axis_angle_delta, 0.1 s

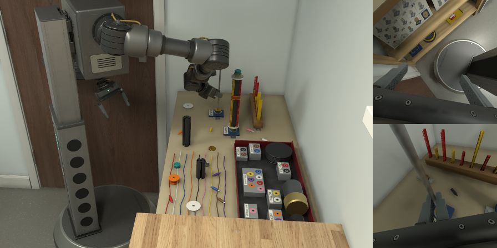R 596 -70 878, 79 17 -59, 21 -98 0, 7. L 131 105 807, 30 -34 -89, -95 -18 -26, 110. Base. Camera -273 -1612 1814, 35 77 -53, 91 -41 1

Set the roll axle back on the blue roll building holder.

right position: -0.1 -0.1 -0.4; rotation: -0.21 0.94 0.26 2.1; gripper: 0.0
left position: 0.3 0.0 0.0; rotation: -0.01 1.00 0.07 0.2
base: 0.0 0.0 0.0
